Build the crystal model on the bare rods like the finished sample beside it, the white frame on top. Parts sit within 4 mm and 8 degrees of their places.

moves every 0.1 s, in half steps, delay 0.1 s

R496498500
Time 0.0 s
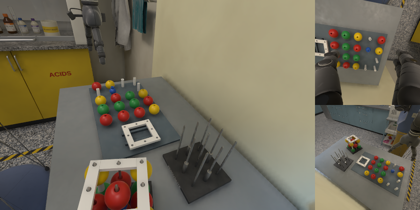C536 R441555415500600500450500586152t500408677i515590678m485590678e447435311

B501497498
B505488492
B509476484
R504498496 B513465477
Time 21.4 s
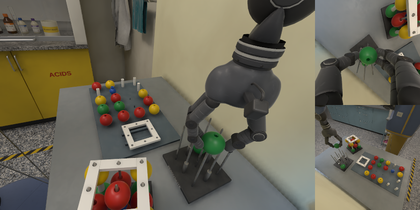C536 R541561303500600500404500527043t500467676i515532678m485532678e465453226

hold
hold
hold
hold
R496496502
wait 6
R496506502502500500500
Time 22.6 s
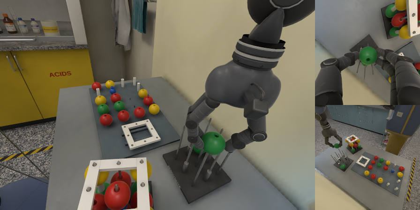C536 R541561303500600500404500527043t500467676i515532678m485532678e465453226

R496516502504500498500
R496526500
R498530502
R496548502
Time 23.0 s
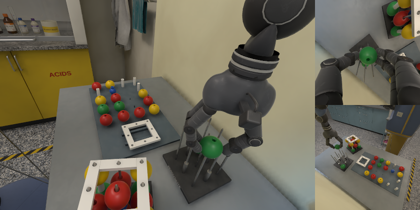C536 R541565303501600502404501527043t500467676i515532678m485532678e465455224

R496568502e514536503
R496580500e516542503
R498582500e516546503
R496578500e516546503
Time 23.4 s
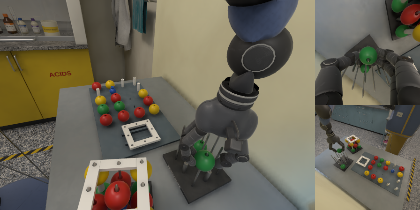C536 R541580303501600501404500527043t500467676i515532678m485532678e468461225

R496574500e516544505
R496556500
R498538500
R496518500
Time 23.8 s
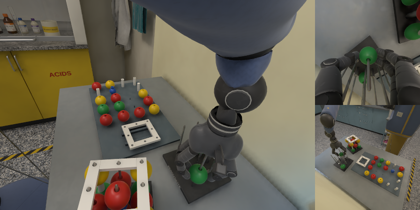C536 R541595303501600501404500527043t500467676i515532678m485532678e471469226

hold
hold
hold
Rt500507498i500494499m500494498
R498494502t500502500i500498500m500498500
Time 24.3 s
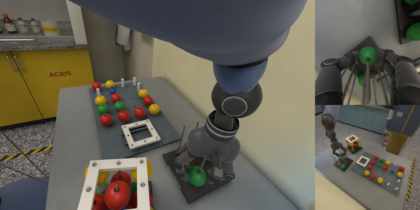C536 R541597303501600502404501527043t500467676i515532678m485532678e471471225

Rt500499500i500501500m500501500
R498488500t500498500i500502500m500502500
R498468500t500497500i500504500m500504500
R496442500t500496500i500505500m500505500
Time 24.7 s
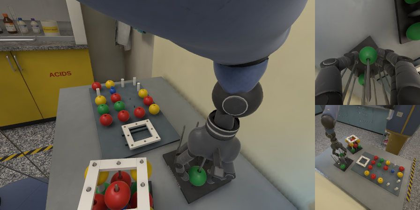C536 R541597303501600502404501527045t500465677i515533678m485533678e471470225

R496414502t500495500m500505500e488462501
R494394504i500503500m500503500e484452503
R483386513e484450505
R466396529e487454507
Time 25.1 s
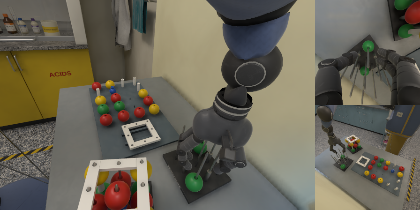C536 R541580303501600502404501527055t500460677i515538678m485538678e468462224

R438430555498496502500e493466515
R412466577498494502500e500480522
R399494588498494502500e506492526
R397504590e510496531
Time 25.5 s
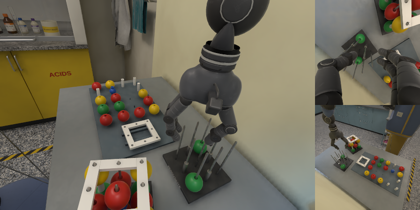C536 R529565313501600501403501525057t500460677i515539678m485539678e465454226

R395516589500496502500e515502537
R395524589500494502500e519508543
R397530588500494502500e522512550
R399536588500494502500e523514558
